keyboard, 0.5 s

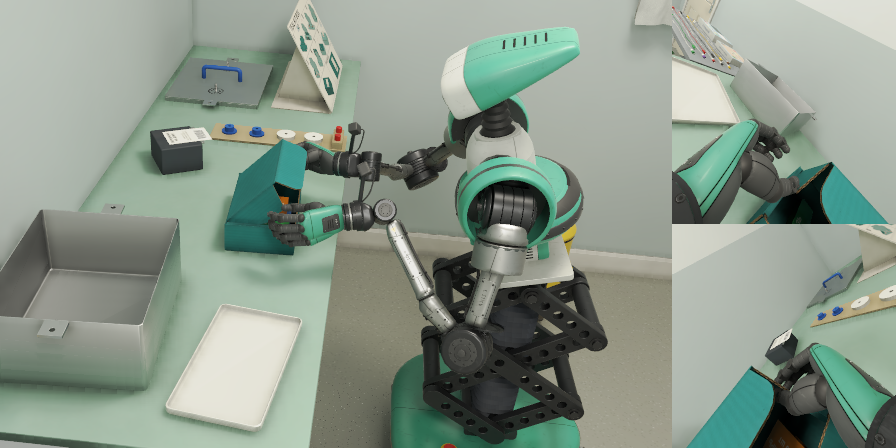R -73 878 1681, -93 16 -34, -35 -1 94, 0, tips 17 38 124, 22 53 126, 4 53 126, -12 51 122, -28 54 109. L -57 867 1420, -83 23 51, 53 3 85, 35, tips 15 -20 125, 21 -70 125, 4 -70 125, -13 -70 121, -28 -73 109. Base. Camera 1814, 4 53 85, 100 -7 0

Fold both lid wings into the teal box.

L> a8 r50 s6 k21 e17 l14 x3
